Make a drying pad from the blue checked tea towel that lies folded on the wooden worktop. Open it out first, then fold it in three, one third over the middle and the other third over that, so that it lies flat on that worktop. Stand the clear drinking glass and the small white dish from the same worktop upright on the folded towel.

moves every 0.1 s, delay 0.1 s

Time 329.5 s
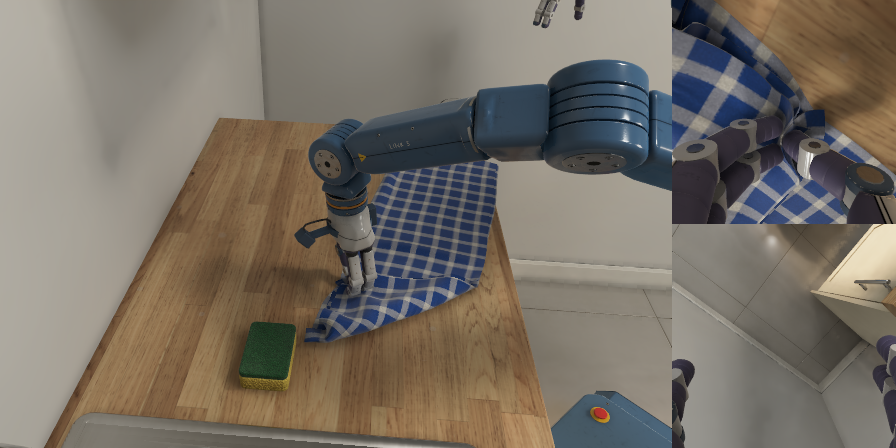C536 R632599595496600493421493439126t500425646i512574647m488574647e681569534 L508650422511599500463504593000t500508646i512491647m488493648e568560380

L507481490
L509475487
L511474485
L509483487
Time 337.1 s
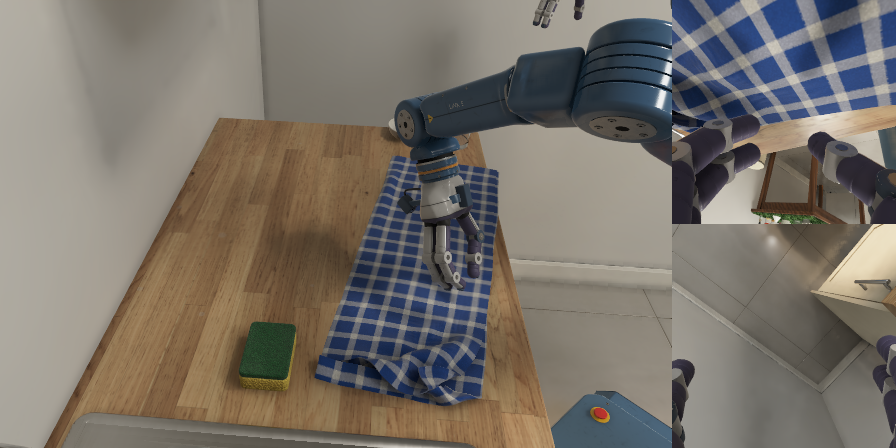C536 R631599595496600493421493439126t500425646i512574647m488574647e681569534 L548638415526585453573514566034t500526646i512475647m488475647e575548379

L511499514510515496500
L511499514510515497500
L511499514510516498500
L511499514510516499500
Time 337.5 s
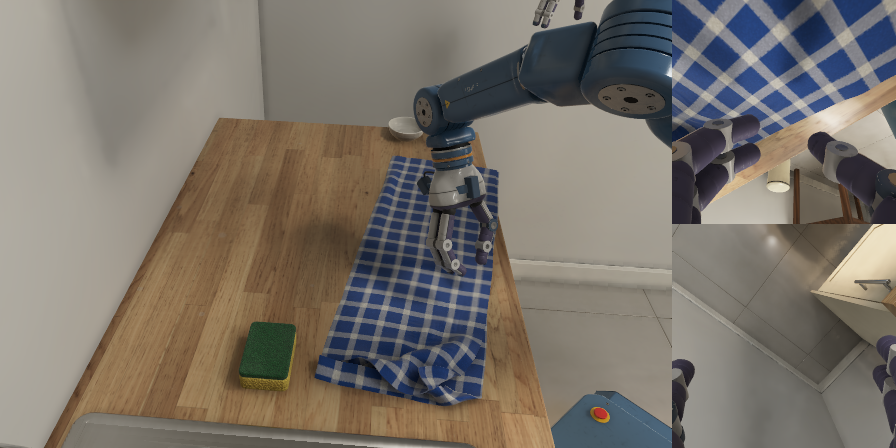C536 R631599595496600493421493439126t500425646i512574647m488574647e681569534 L552639423520590460587502549034t500526646i512475647m488475647e577543382

L511499513510515500500
L511499512510515501500
L510499511511514502500
L510500511511515503500
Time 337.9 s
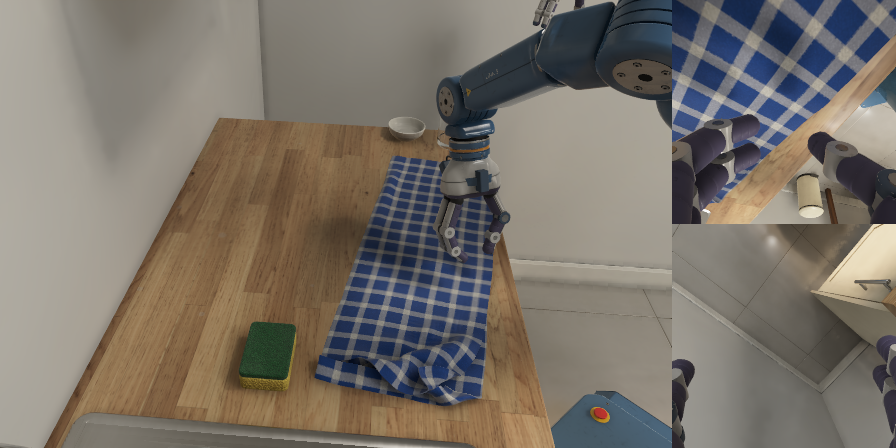C536 R631599595496600493421493439126t500425646i512574647m488574647e681569534 L556639431512595469596497527034t500526646i512475647m488475647e581539383

L510500511510516503500
L510500511509516502500
L510499512508515502500
L508500509507513502500
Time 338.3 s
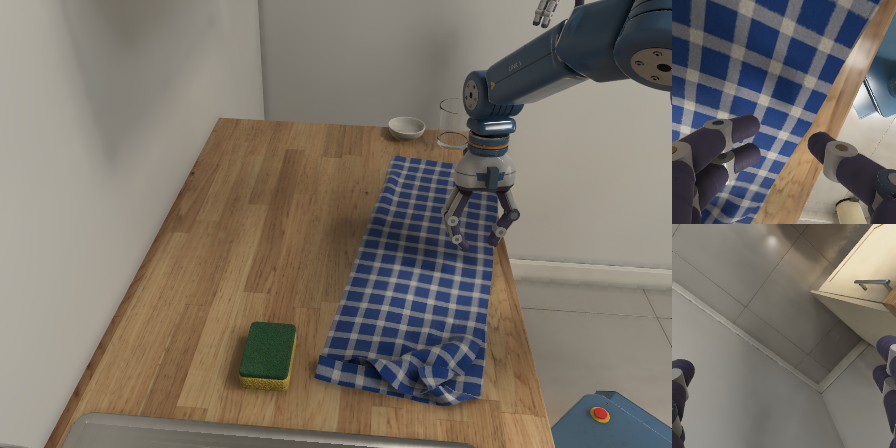C536 R631599595496600493421493439126t500425646i512574647m488574647e681569534 L559640438502598482600499504034t500526646i512475647m488475647e584536382

L507500506505511502500
L505500502504507501500
hold
hold
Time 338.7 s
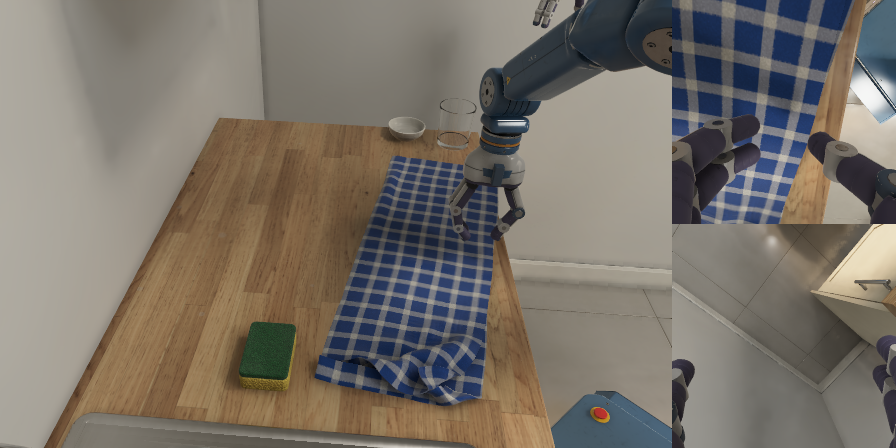C536 R631599595496600493421493439126t500425646i512574647m488574647e681569534 L561640443496599490599503488034t500526646i512475647m488475647e586533383

L501501494
L501513494
L500525494
L500527495
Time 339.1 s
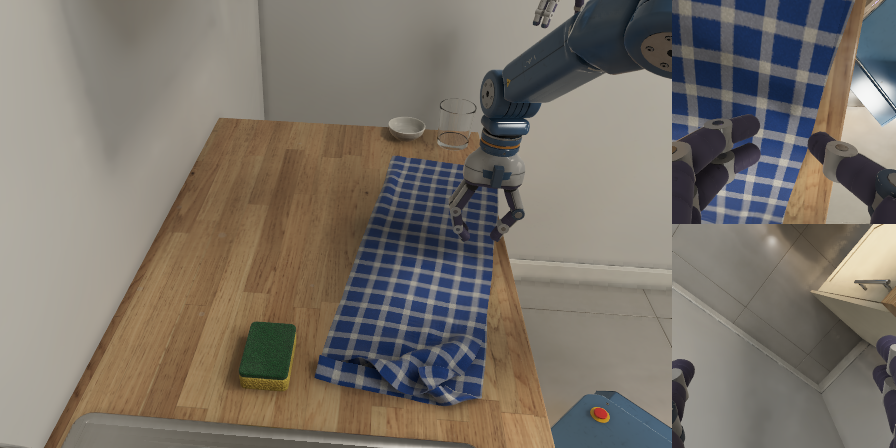C536 R631599595496600493421493439126t500425646i512574647m488574647e681569534 L561642443496599490599503488034t500526646i512475647m488475647e585534383

L500521495
L501511494500500501500
hold
hold
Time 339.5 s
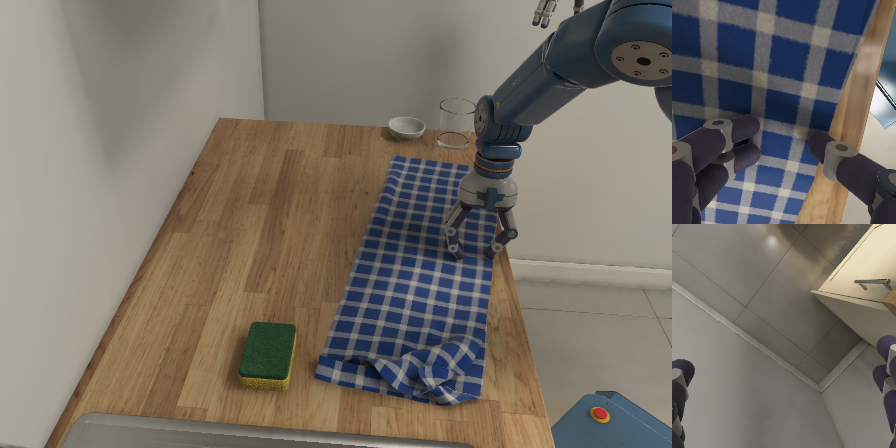C536 R631599595496600493421493439126t500425646i512574647m488574647e681569534 L560651443496599490599503488034t500526646i512475647m488475647e581537387

hold
hold
hold
hold
